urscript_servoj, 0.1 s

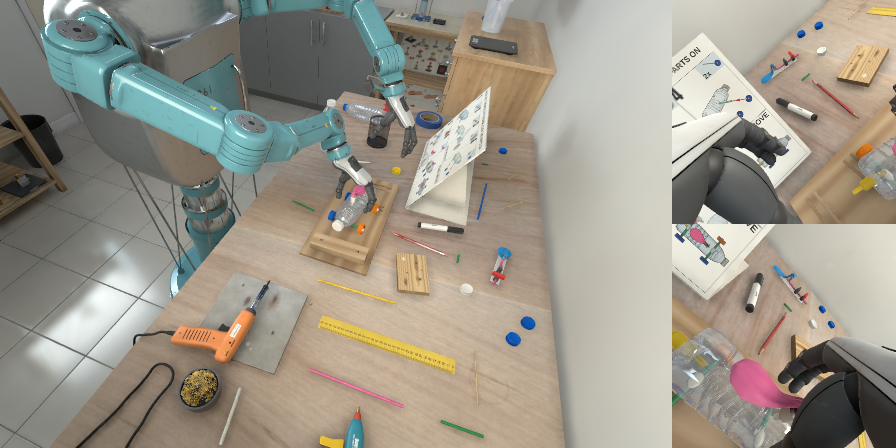R joints 76 -2 -101 75 36 -85 96, 509 27 838, -3 -11 -99, 98 -20 -1, 75, tips 15 1 125, 23 92 126, 6 92 125. L joints 106 41 -121 91 85 -43 48, 553 204 934, -24 -11 -96, -96 16 22, 94, tips 16 7 124, 21 -101 126, 4 -101 126. Torso joints 326. Base. Camera 666 -668 1471, -19 67 -72, 94 34 7
servoj([1.3199, -0.0285, -1.7571, 1.3019, 0.6216, -1.4809, 1.6774]) # right
rq_move(54) # right
set_thumb([0.015, 0.001, 0.125]) # right
set_index([0.023, 0.092, 0.126]) # right
set_middle([0.006, 0.092, 0.125]) # right
servoj([1.8586, 0.7195, -2.1086, 1.5837, 1.4885, -0.7432, 0.8328]) # left
rq_move(7) # left
set_thumb([0.016, 0.007, 0.124]) # left
set_index([0.021, -0.101, 0.126]) # left
set_middle([0.004, -0.101, 0.126]) # left
set_torso([0.326])
set_base([0.000, 0.000, 0.0000])

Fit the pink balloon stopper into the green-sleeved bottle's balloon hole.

servoj([1.2790, -0.0334, -1.7295, 1.2731, 0.5788, -1.4733, 1.6411]) # right
set_thumb([0.015, 0.002, 0.125]) # right
servoj([1.8563, 0.7184, -2.1090, 1.5820, 1.4882, -0.7418, 0.8324]) # left
rq_move(6) # left
set_thumb([0.016, 0.008, 0.125]) # left
set_index([0.021, -0.101, 0.125]) # left
set_middle([0.004, -0.101, 0.125]) # left
